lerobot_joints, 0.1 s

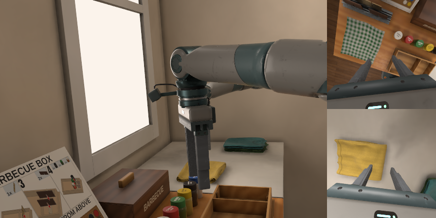R joints 99 63 -104 105 93 -83 54, 565 -407 862, -1 1 -100, -22 -98 -1, 68. L joints 111 55 -100 104 -77 95 64, 575 348 1001, -1 1 -100, 27 -96 -1, 80. Torso joints 622. Base. Camera 543 1076 1258, 14 -98 -13, -99 -13 -8
{"right_j1.pos": 98.6, "right_j2.pos": 63.0, "right_j3.pos": -103.8, "right_j4.pos": 105.2, "right_j5.pos": 92.7, "right_j6.pos": -82.8, "right_j7.pos": 53.9, "right_grip.pos": 53, "left_j1.pos": 110.9, "left_j2.pos": 55.3, "left_j3.pos": -99.8, "left_j4.pos": 103.9, "left_j5.pos": -77.0, "left_j6.pos": 95.0, "left_j7.pos": 63.6, "left_grip.pos": 62, "t1.pos": 622.2, "forward.pos": 0.0, "left.pos": 0.0, "turn_left.pos": 0.0}

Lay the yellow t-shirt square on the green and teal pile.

{"right_j1.pos": 96.8, "right_j2.pos": 63.0, "right_j3.pos": -104.3, "right_j4.pos": 105.3, "right_j5.pos": 90.9, "right_j6.pos": -81.0, "right_j7.pos": 54.3, "right_grip.pos": 49, "left_j1.pos": 110.9, "left_j2.pos": 55.3, "left_j3.pos": -99.8, "left_j4.pos": 103.9, "left_j5.pos": -77.0, "left_j6.pos": 95.0, "left_j7.pos": 63.6, "left_grip.pos": 62, "t1.pos": 622.2, "forward.pos": 0.0, "left.pos": 0.1, "turn_left.pos": 0.0}
